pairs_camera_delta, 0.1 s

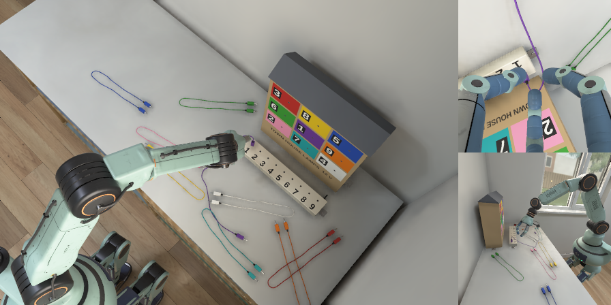R 18 -24 1280, 15 -6 99, 7 -99 -7, 22, tips 0 -20 147, 16 10 146, -17 10 147. Base. Camera 1284, 1 -38 -92

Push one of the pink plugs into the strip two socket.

position x=-32 y=-5 z=+0 rotation rx=-10.4 ry=-2.5 rz=-11.3 grip=-1 thumb thumb_x=+0 thumb_y=-1 thumb_z=+0 index index_x=+0 index_y=+0 index_z=+0 middle middle_x=+0 middle_y=+1 middle_z=+0
